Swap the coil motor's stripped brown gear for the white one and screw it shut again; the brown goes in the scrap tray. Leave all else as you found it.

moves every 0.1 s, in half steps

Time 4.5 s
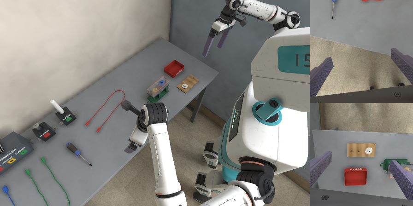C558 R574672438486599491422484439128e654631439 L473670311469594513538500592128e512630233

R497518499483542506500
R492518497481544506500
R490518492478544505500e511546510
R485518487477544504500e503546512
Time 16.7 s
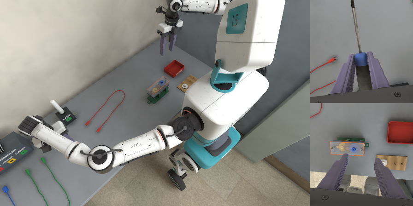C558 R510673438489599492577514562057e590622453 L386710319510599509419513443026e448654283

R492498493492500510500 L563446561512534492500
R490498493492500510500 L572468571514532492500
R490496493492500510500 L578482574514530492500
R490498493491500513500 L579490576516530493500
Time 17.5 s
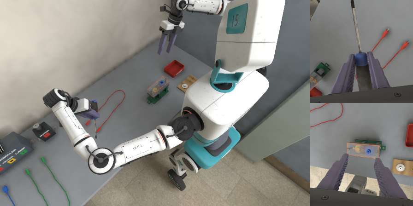C558 R506672435472594478573535558057e597627457 L419700351526594521404528493026e449654282

R491496491490500511500 L579492578520530495500
R492496493491500513500 L578490579520530495500
R490498493492500512500 L577492577520530495500
R490498493492500510500 L577492577521528497500
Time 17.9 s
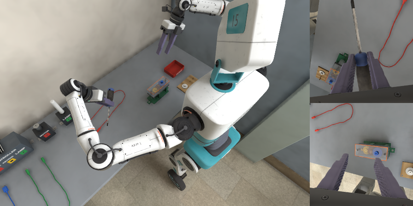C558 R504671433464589472570546556057e600630460 L436698369535590527407530520026e447653286

R490496493490500511500 L577490577523528496500
R490496493490500511500 L577490577523528498500e491492528
R492496493492500510500 L578490579523526498500e492490530
R493496494492500510500 L577488577523526498500e491490537
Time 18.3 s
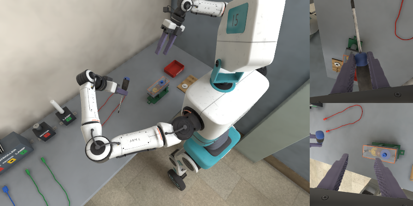C558 R501670432457584466565555552057e603634462 L453696386542584533414525545026e445651292

R494496496493500510500 L576490575524526500500
R493498494495500509500 L577490577526526499500
R493498494494500507500 L577490577526526499500
R494498496494500507500 L576490575525524502500
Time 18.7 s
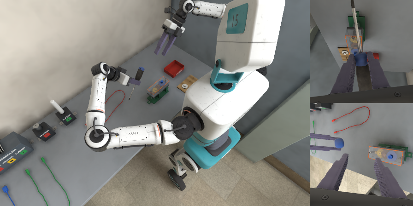C558 R500669431452579462562562549057e605636463 L470693403550578539426515565026e443650303

R497498497494500507500 L569490570525522502500
R498498496495500504500 L560490560522518501500e498496543
R497498497497500503500 L548492546518514501500
R497498497497500503500 L533494533513510500500
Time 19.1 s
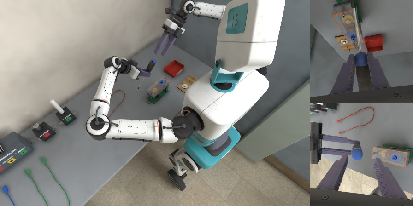C558 R499669430449575459559566547057e606638464 L484692417555572543436502577026e442650313

L517496519
hold
hold
hold
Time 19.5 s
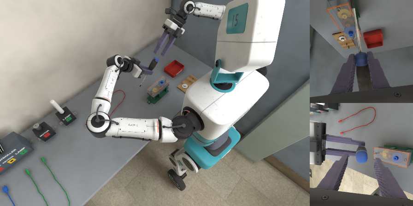C558 R499669430448575459558566546057e606639464 L486691419556570544438500578026e442650315

hold
R492512493
R481526482
R471540476
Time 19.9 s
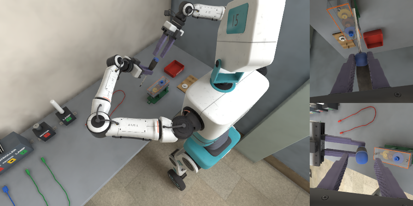C558 R497672428448575459559566546057e605639464 L486691419555571544438500578026e442650315

R468548473
R467550471
R465548472
R472540478500500500500
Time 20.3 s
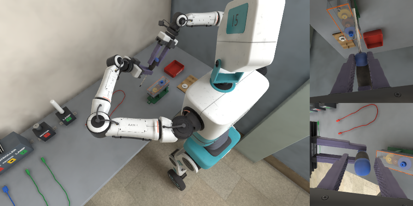C558 R490682422448575458559566547057e598643463 L486691419555571544438500578026e442650315

R480528485
R490514492 L500500500
R497504497
hold
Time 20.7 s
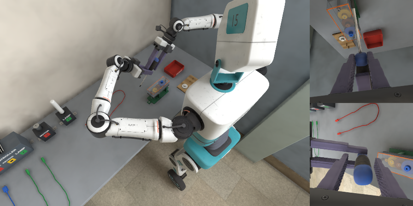C558 R487686419448575458559566547057e595644463 L486691419555571544438500578026e442650315

R501500502500500500460
R501500502500500500460
R500500500500500500460
R502500499500500500460
R499498498500500500469
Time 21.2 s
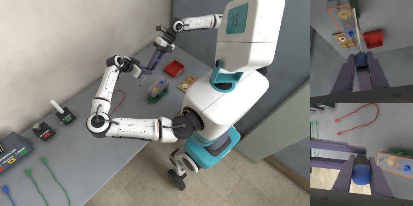C558 R487687420448575459559566547029e595644463 L486691419555571544438500578027e442650315

R499498498
hold
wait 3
L500500500501500502527
hold
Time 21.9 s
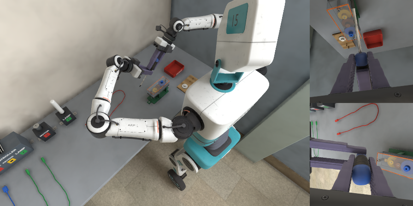C558 R487686420448575459559566547029e595644463 L486691419555571544438500578026e442650314

hold
L501502502
R500500500
hold
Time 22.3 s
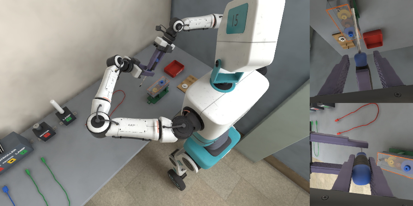C558 R487686419449575458559566547029e595644463 L486691419555571544438499578053e442650315

L493492494
L483476486
L466462474496500502534
L451452461493500508500
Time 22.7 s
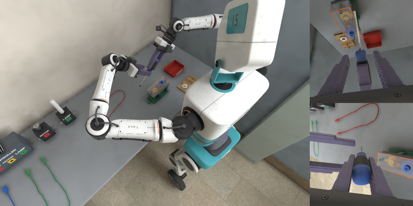C558 R487686419448575459559566547029e595644463 L482687416555571544438500578053e442649312

R499498494506500493500 L441464448489500514500
R499494483517500479500e456444472 L433496436481498522500
R498490472526502466500 L429524431478498525500
R498486468532502459500 L430542429477498526500e504490476
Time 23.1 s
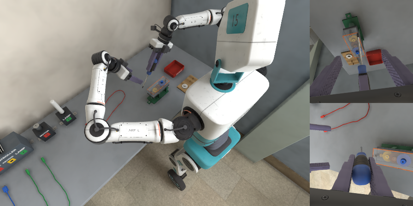C558 R487685415464589471570547554029e586634457 L466686400541585533437500577087e443646306

R498484468532502459500 L433548430477498526500e504492476
R498482468532502459500 L434548431478498528500
R499482470531502462500 L434548431478498528500
R500484471529502467500 L433548430478498528500
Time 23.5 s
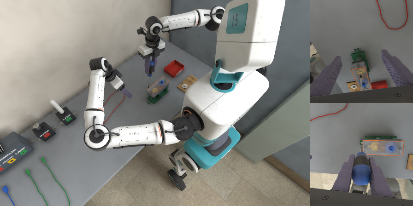C558 R487681408493600494579509560029e565621436 L451697385521596518435500576087e444646300

R500488480521502477500 L434546431478498528500
R500494491510502489500 L437544434477496526500
L446538443479496523500
L459528457486498517500
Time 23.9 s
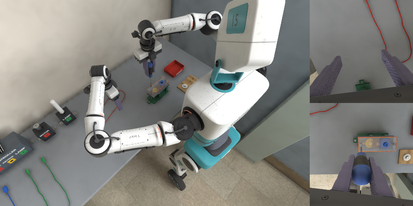C558 R487680406501600502580498560029e558620426 L438706371503600503433500575087e444648296

L474516472492500512500e503500488
L488506488496500506500e502496495
Le500496504
L501500502
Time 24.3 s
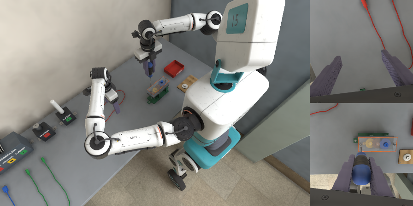C558 R487680406501600501580498560029e558620426 L435707368500600500433500574087e445648294

hold
R500508500
R500522500498498501500
R500532500
